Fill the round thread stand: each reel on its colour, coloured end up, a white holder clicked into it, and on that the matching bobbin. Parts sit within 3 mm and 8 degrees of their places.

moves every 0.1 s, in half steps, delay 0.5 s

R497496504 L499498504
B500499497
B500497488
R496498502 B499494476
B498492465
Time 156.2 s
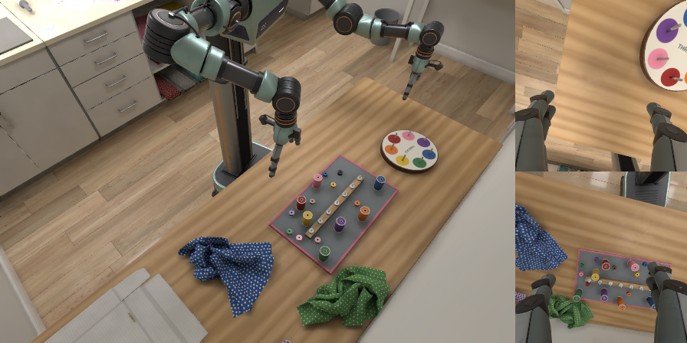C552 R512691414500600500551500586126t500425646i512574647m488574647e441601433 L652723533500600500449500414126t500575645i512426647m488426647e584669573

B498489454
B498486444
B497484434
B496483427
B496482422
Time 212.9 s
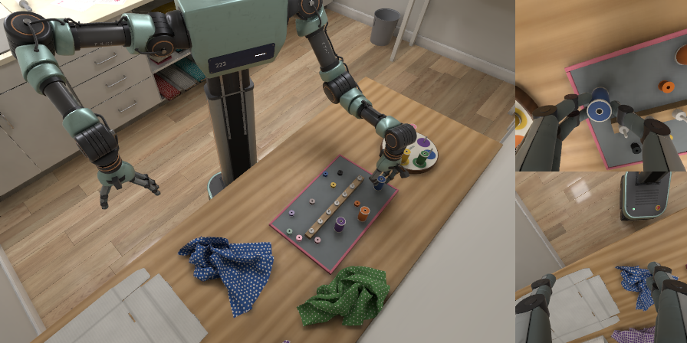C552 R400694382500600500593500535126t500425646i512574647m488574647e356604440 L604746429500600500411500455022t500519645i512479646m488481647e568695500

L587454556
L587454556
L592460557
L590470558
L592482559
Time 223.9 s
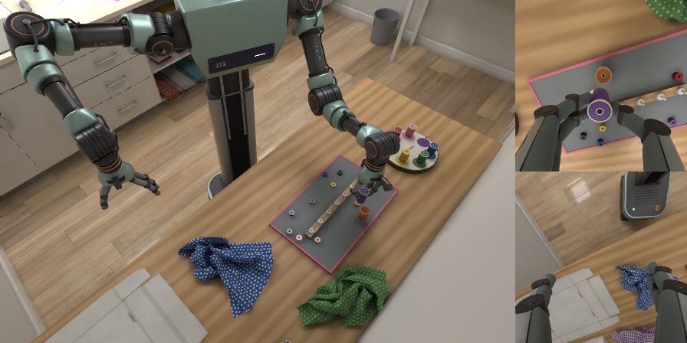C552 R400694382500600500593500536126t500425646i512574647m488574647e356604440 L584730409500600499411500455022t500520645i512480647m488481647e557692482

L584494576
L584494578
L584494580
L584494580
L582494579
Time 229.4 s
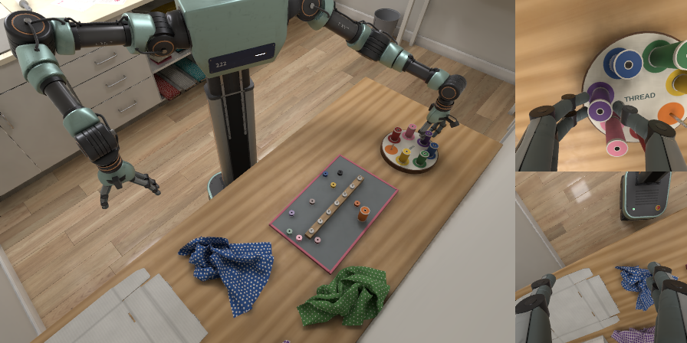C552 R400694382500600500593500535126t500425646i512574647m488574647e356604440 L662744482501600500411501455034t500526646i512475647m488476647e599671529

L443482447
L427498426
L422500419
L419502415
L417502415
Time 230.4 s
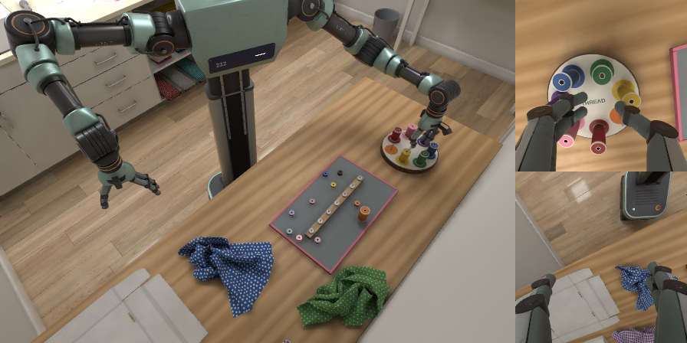C552 R400694382500600500593500535126t500425646i512574647m488574647e356604440 L642735460501600500411501455038t500528646i512473647m488473647e593679523

L417504415
L419504417
L419502415
L420502419
L417502417
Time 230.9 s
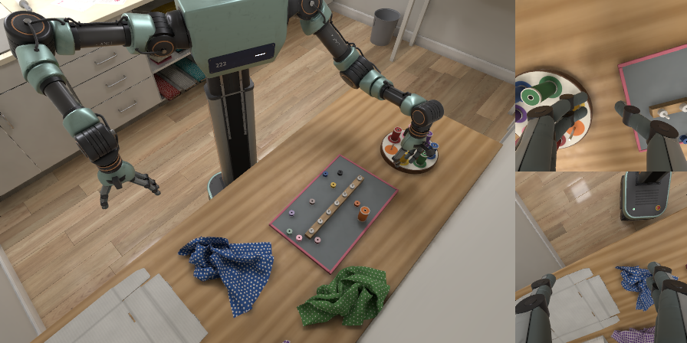C552 R400694382500600500593500535126t500425646i512574647m488574647e356604440 L621736438501600500411500455038t500528646i512473647m488473647e580689505

L422504421
L426502424
L438502435
L447502448
L468500468
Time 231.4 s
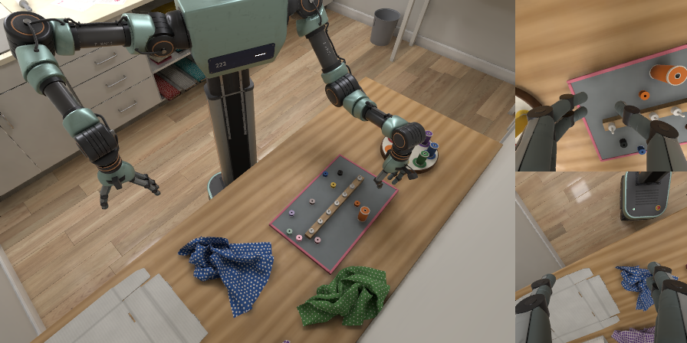C552 R400694382500600500593500536126t500425646i512574647m488574647e356604440 L600738416500600500411500455038t500528646i512473647m488473647e564690485

L480500482
L493498493
hold
hold
hold
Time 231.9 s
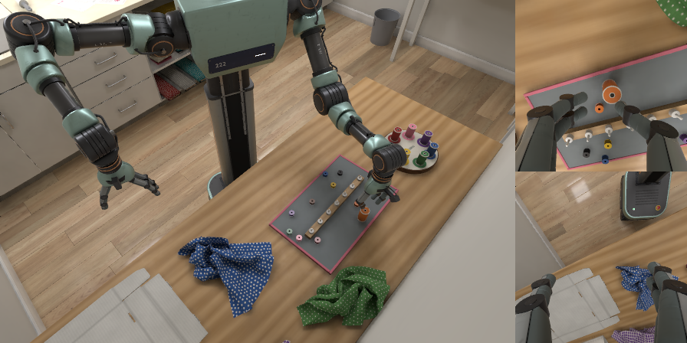C552 R400695382500600500593500535126t500425646i512574647m488574647e356604440 L583739398500600500411501455038t500528646i512473647m488473647e553685472

hold
hold
L503500506
hold
L502498504
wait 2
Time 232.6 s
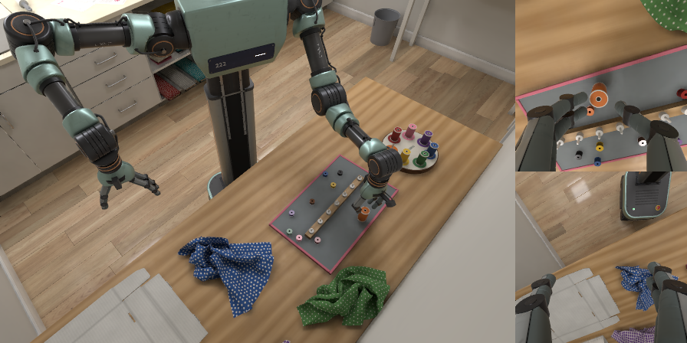C552 R400695382500600500593500535126t500425646i512574647m488574647e356604441 L582739396501600500411500455038t500528646i512473647m488473647e553684471

L502512504
L502526504
L502534504
L500534502t500495500i500506500m500505500
L500526502m500506500
L500516502t500495500i500506500
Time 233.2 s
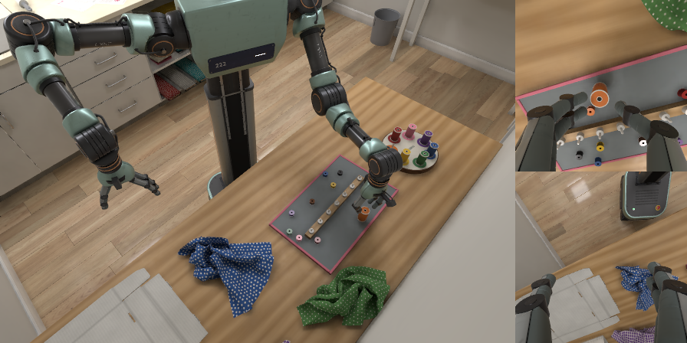C552 R400695382500600500593500535126t500425646i512574647m488574647e356604440 L582740396501600500411500455038t500528646i512473647m488473647e553684471

Lt500495500i500506500m500506500
Lt500495500i500506500m500506500
Lt500495500i500507500m500506500
Lt500497499i500503499m500502499
Lt500492497i500506497m500505498
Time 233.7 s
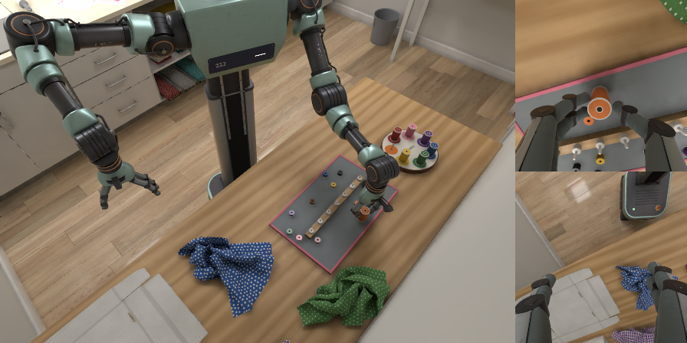C552 R400695382500600500593500536126t500425646i512574647m488574647e356604440 L582747396500600500411500455028t500523646i512478647m488478647e553684471

Lt500487494i500509495m500509496
L500488504t500486495i500510496
L503478508t500486495i500511496m500510496
L513468523m500510497
L525464543500500502500
L542466565
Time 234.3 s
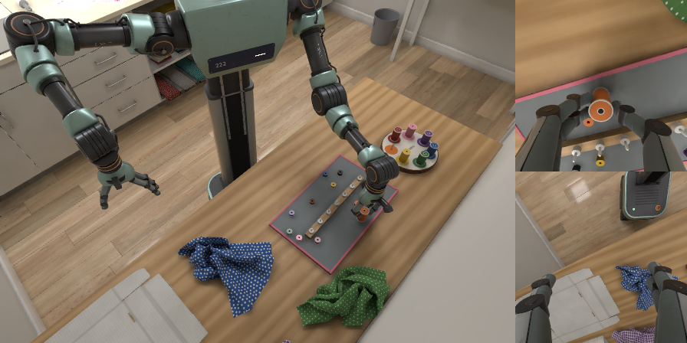C552 R400694382500600500593500535126t500425646i512574647m488574647e356604440 L582747396500600500411500455023t500521646i512481647m488481647e553684471

L552474582
L558478592
L558478594
L558478592
L558478594
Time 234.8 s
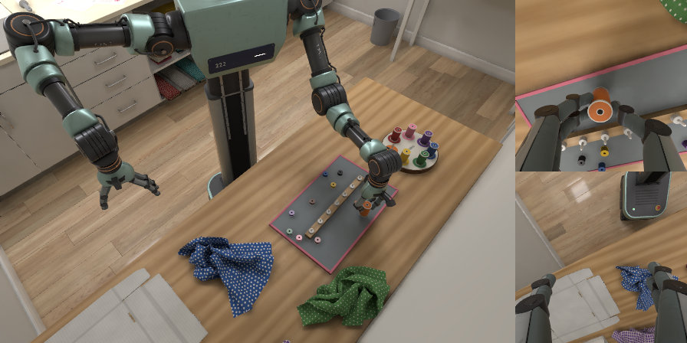C552 R400695382500600500593500536126t500425646i512574647m488574647e356604441 L585741402500600500411500455021t500520645i512482646m488481646e556689477

L558476592
L558476594
L555478590
L550480582
L542484567
